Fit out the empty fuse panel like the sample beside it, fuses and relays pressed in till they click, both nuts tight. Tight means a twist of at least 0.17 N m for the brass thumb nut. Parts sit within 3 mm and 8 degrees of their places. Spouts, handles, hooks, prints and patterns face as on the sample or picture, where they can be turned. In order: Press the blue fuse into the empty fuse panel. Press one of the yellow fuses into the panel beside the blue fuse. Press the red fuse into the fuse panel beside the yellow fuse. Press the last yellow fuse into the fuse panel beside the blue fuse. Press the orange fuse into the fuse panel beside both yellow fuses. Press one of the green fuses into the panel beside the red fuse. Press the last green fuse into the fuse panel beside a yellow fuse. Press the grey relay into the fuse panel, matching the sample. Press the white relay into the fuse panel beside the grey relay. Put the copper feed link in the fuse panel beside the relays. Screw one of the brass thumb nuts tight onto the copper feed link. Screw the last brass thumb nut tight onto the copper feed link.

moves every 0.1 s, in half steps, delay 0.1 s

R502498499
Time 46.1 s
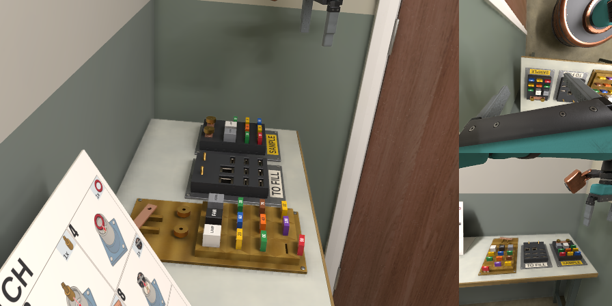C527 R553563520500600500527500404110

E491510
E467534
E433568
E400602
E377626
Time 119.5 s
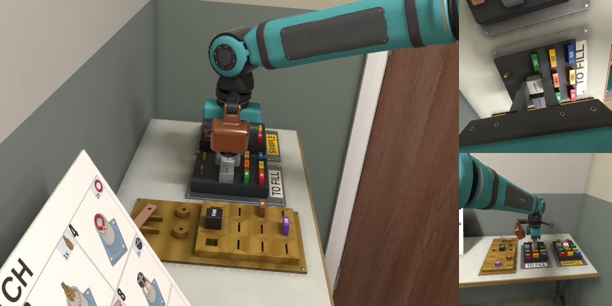C527 R507618468500600500600500495027

hold
hold
R504524500
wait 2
R502510500
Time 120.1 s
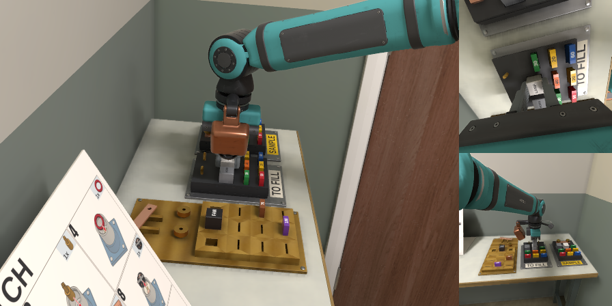C527 R507619468500600500600500495027

R502500500500500500510
R502498500
R504496498500500500500
hold
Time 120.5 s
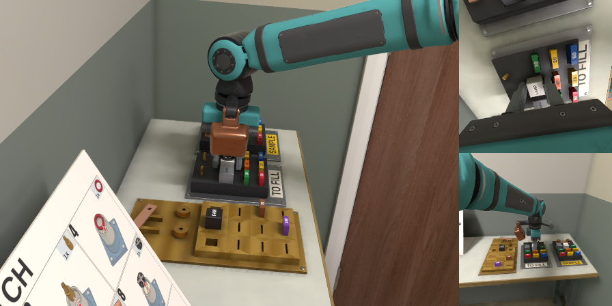C527 R507620468500600500600500495037

R504490498
R502482498
R502472500
R502464498
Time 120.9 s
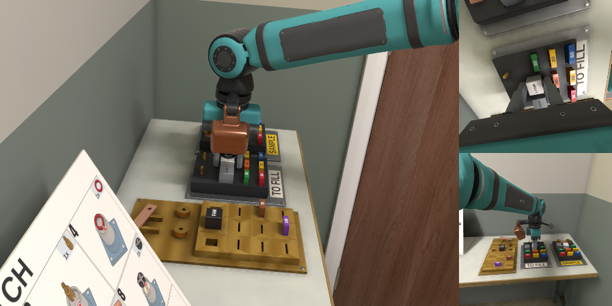C527 R507619468500600500600500495037

R502466498
R502474498
R502484498
hold
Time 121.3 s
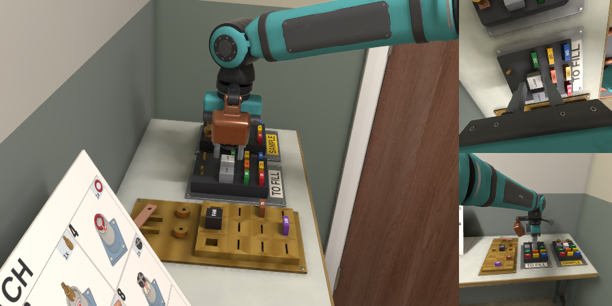C527 R507614468500600500600500495037

hold
R502498500500500500475
hold
hold
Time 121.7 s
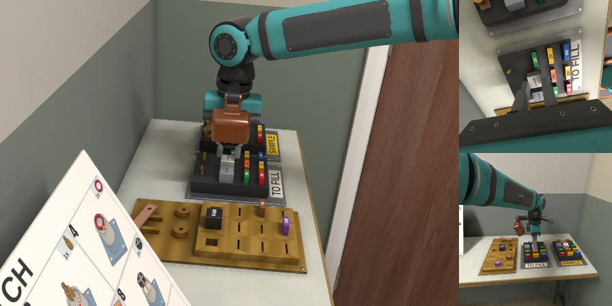C527 R507613468500600500600500495014

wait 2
R502506498
R502514498
R502522498
R502522500
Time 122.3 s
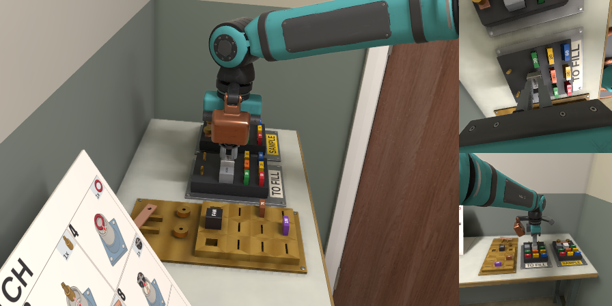C527 R507615468500600500600500495012

R502528500
R502536500
R502542500
R502542500
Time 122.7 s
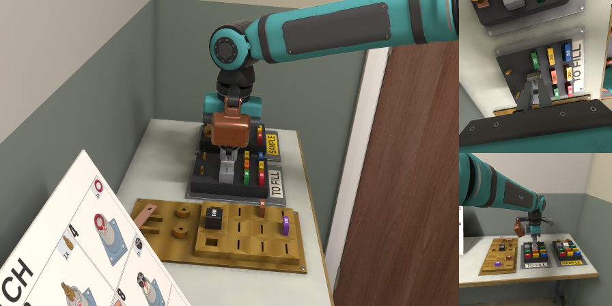C527 R507616468500600500600500495012

R502540500
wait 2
R502518500
R502498498
R498486494
R491476488500502500500
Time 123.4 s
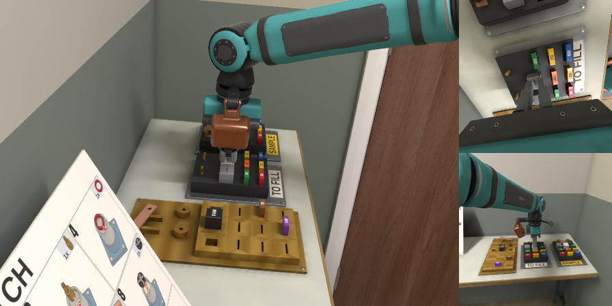C527 R507616468500600500600500495012

R476474467500504500500
R459480446500506502518
R440490423500510502500
R424496409500514502500
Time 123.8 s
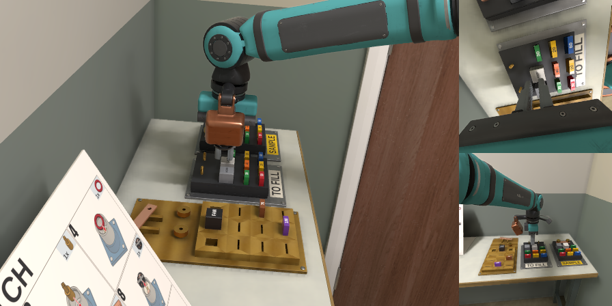C527 R504613464500600500600500494024

R416496400500518500500
R414498396500522500500
R413498396500522500500
R413496396498522502500
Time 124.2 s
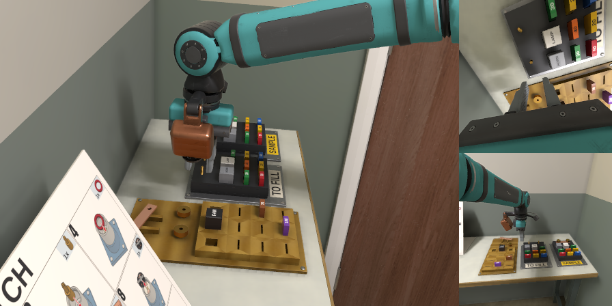C527 R491613449500600500599500485030

R416496398498520502500
R419498401498516500500
R432502416498512500500
R447508434500508500500
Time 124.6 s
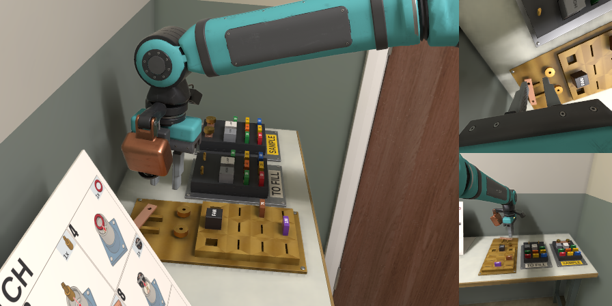C527 R477613433500600500596500474030

R469516459
R485522479
R496520493
hold
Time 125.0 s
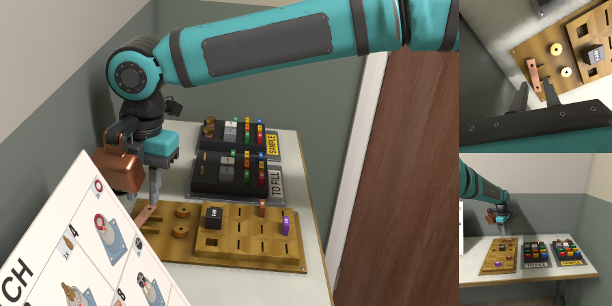C527 R470615424501600500595500470030

hold
hold
hold
R502510499
R502522499
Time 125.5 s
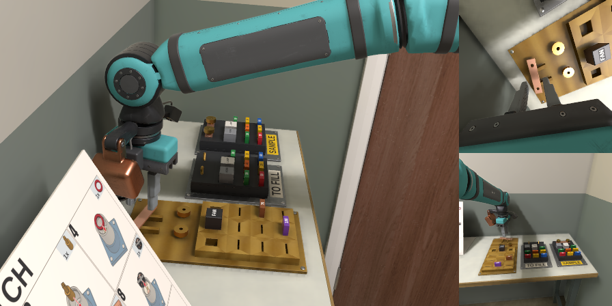C527 R470617424500600500595500470030

R502534499
R502534499
R502528499
R502520499
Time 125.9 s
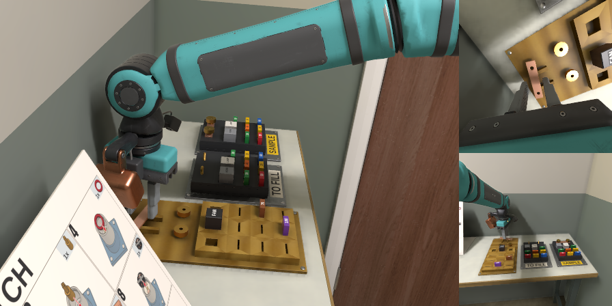C527 R470622424500600500595500470030

hold
hold
hold
R502498499500502500470
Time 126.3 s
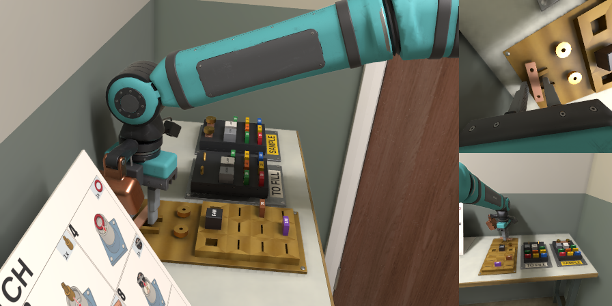C527 R470625424500600500595500470030

hold
hold
hold
R504494499
R504476499
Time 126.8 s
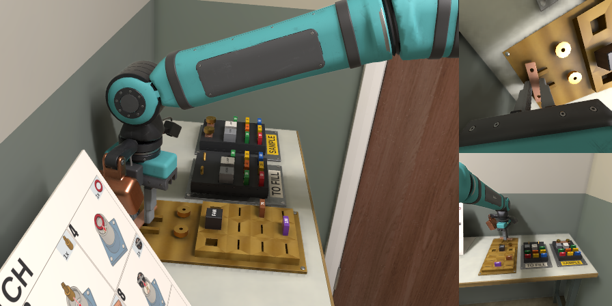C527 R470625425500600500595500469017

R505456503
R514436519501496502500
R526432542500494500500
R545448576500488500500
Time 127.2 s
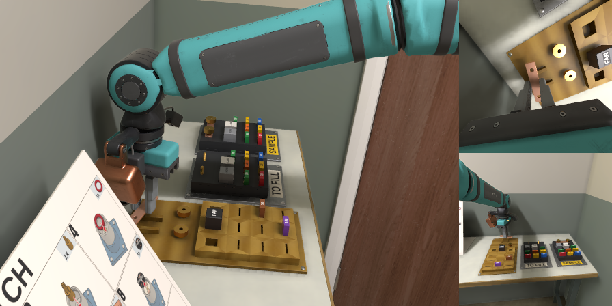C527 R471618426500600500596500470017

R560470603500484500500
R570488619500478500500
R575494627500476500500
R577496630502474500500
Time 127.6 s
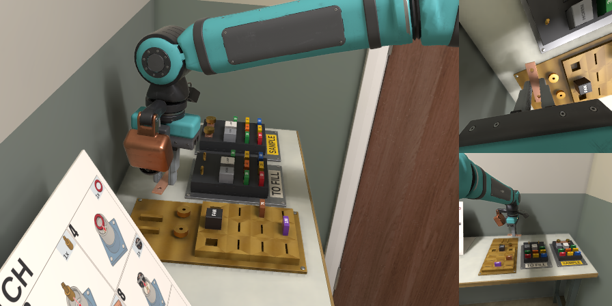C527 R480614442500600499598500479017

R576498628502476500500
R569498615502480500500
R558498596502484500500
R540504567
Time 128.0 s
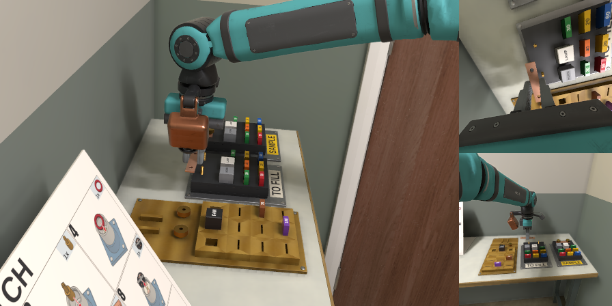C527 R491614462500600499600500492017

R525510538
R511510515
hold
hold
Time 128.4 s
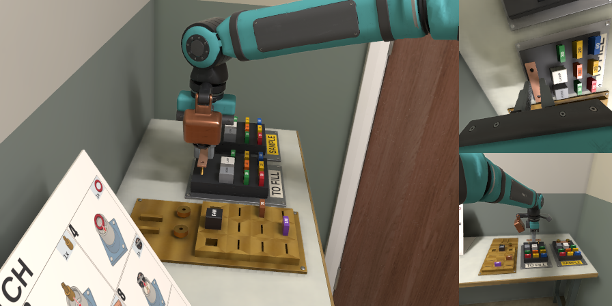C527 R495615468500600500600500495017

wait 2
R502500500
R502504500
R502510500
R502512500
R502512500
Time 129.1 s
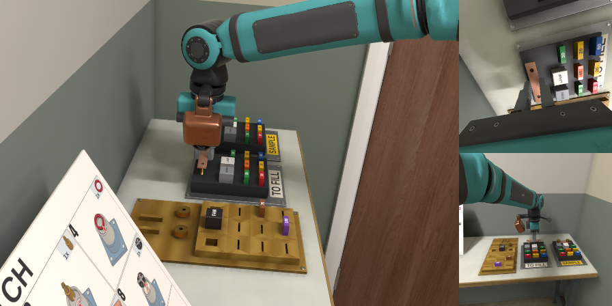C527 R495616469500600500600500495017

R502512500
R502512498
R502512498
R502512498
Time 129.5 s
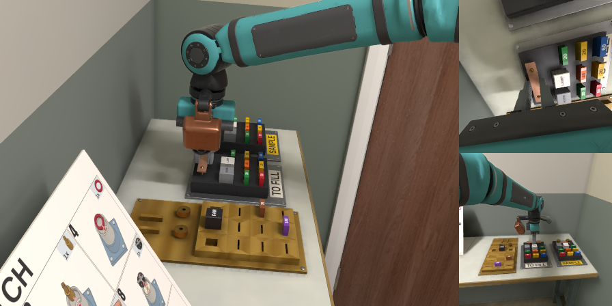C527 R495619469500600500600500495017

R502512500
hold
hold
hold
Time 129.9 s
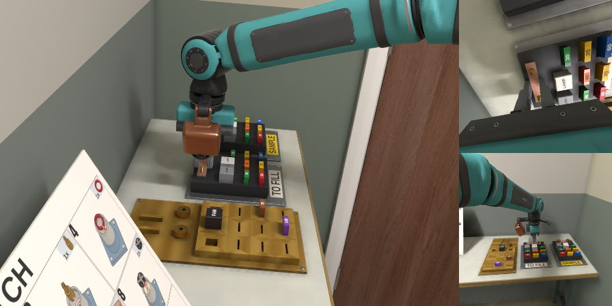C527 R495621469500600500600500495017

R502498498500500500510
hold
hold
hold
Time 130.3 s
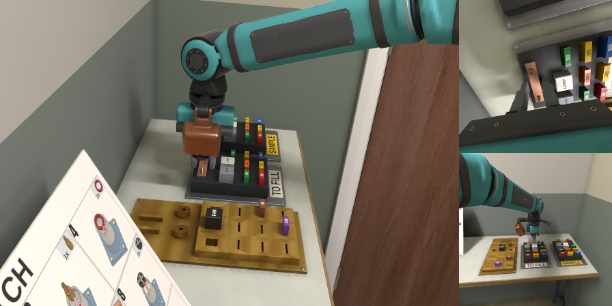C527 R495621469500600500600500495027

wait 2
R502480500
R502462498500498500500
R501450488500492500500
R499450472500482500506
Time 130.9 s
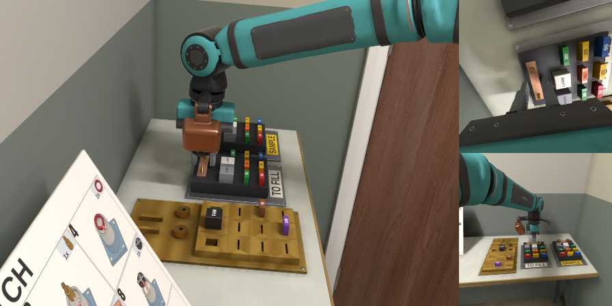C527 R495618469500600500600500495027

R494466442500462500500
R487480414500442500500
R482492387500420500500
R481496375500404500500
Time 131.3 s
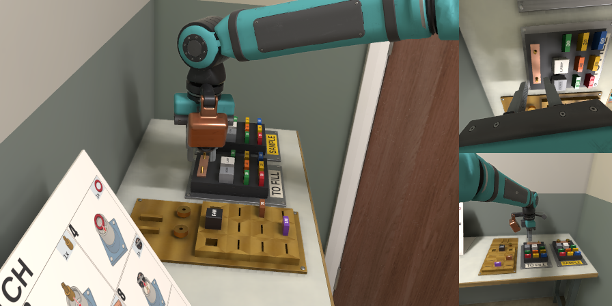C527 R493613459500600500599500517033

R481498372500402500500
R483496378499408502500
R486496398497426501500
R490498423497446500500
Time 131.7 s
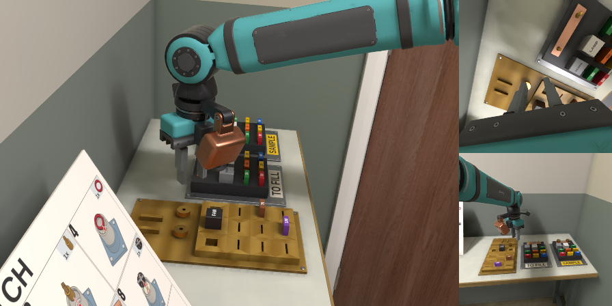C527 R490613440500600501577499564033

R495508455
R498514477500486500500
R501514492
hold
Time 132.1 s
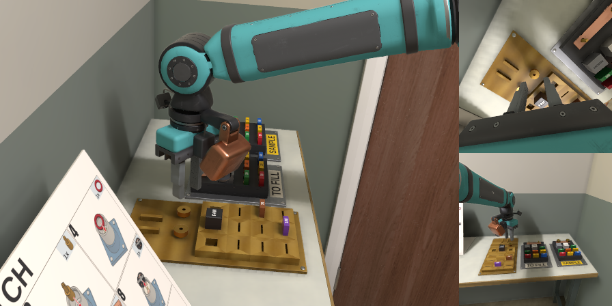C527 R489615432500600500564500577033

hold
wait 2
R498516501
R497534503
R495550504
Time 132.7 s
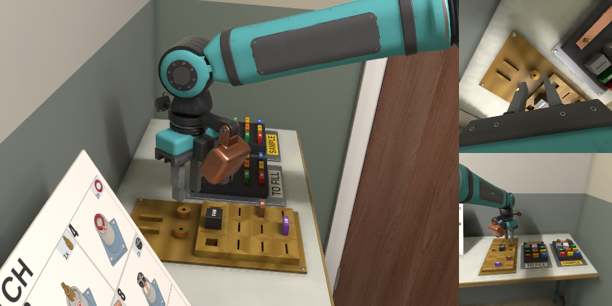C527 R489616432500600500563500577033

R497552503
R500542500
R502530499
R502516499
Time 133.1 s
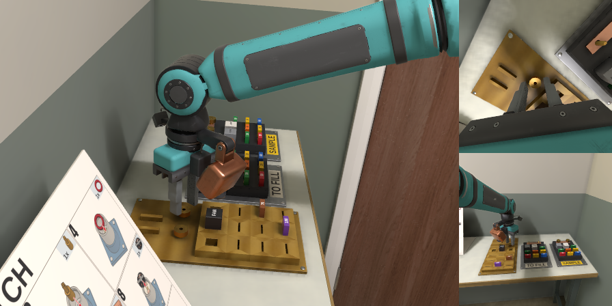C527 R488624433500600500563500577033

hold
hold
R502498499500500500467
hold
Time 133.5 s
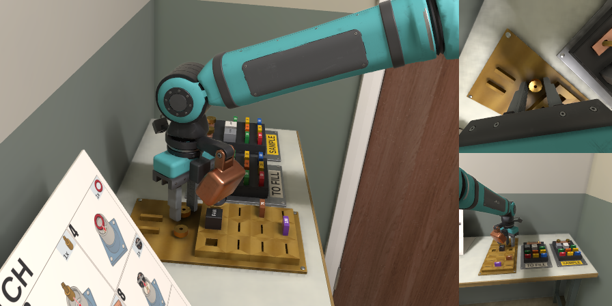C527 R488626433500600500563500577033

hold
hold
R504494499
R504478499
R503456500
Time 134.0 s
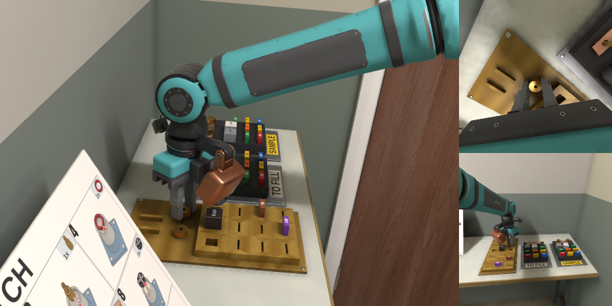C527 R488626433500600500563500577023

R505432512
R506418529500502500500
R512432562500504500500
R518456591500506500500
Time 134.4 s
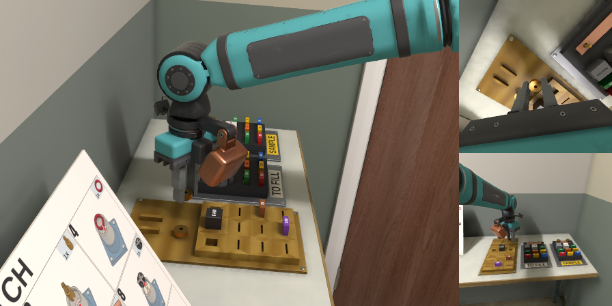C527 R488616435500600500564500577023

R522480617500510500500
R525492631500512500500
R526496637501512502500
R527498637503512500500
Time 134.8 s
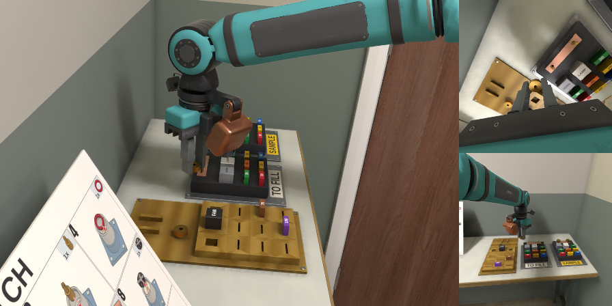C527 R491613453500600499568501574023

R524498623503510500500
R519498604
R515502569
R510506538
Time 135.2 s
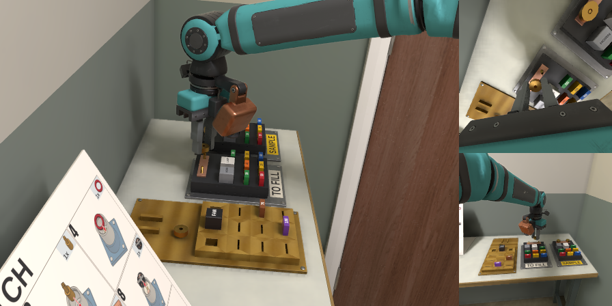C527 R495613473500600499571500570023

R504506516500502500500
hold
hold
hold
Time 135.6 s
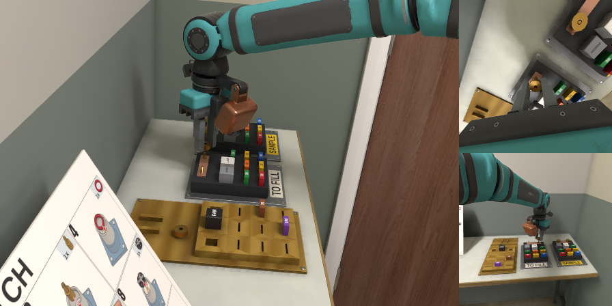C527 R495614476500600499572500570023

hold
R504502499
R503508500
R503512500
R501512499
R501512499
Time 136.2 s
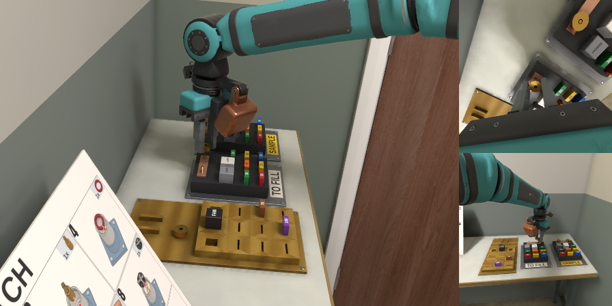C527 R495615476500600499572500569023

R503512497
R501510499
R501510499
hold
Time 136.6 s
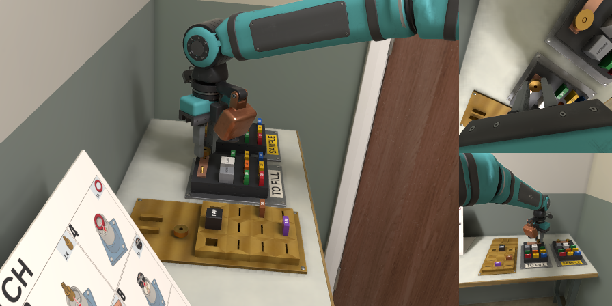C527 R495618476500600499572500569023

hold
hold
R503500500500546500500
R503500500500592500500
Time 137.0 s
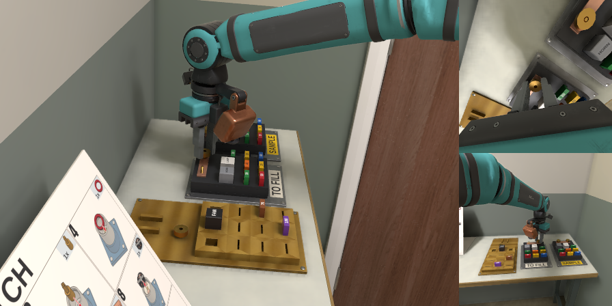C527 R495618476500600499572500569023

R503500500500632500500
R503500499500644500500
R503500499500648500500
R502500498500650500500
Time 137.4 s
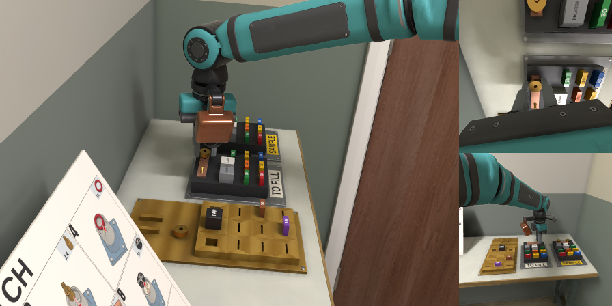C527 R495618476500600499600500509023

R502500498500650500500
R502500498500650500500
R502500499500650500500
R502500499500650500500
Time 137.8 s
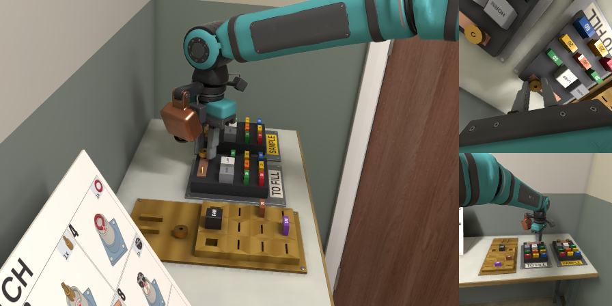C527 R495618476500600500574500433023

R501500499500650500500
R501500498500650500500
R500500500500650500500
R500500500500650500500
